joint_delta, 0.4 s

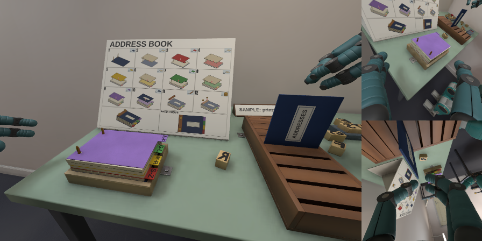R joints 49 51 -4 102 98 -99 -120, 463 -197 194, -1 67 -74, -96 19 19, 13, tips 0 -16 145, 12 15 147, -12 14 146. L joints 1 27 36 122 -87 86 -126, 362 314 106, 52 -73 -43, -71 -66 26, 126, tips 0 75 145, 12 -74 147, -12 -74 147. Torso joints 457. Base. Head 6 27. Camera 197 10 232, 89 10 -45, 11 -99 0

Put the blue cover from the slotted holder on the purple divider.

R479557489430528488289501t500500500i500500500m500499500 L501501501500501500501500 B500500500
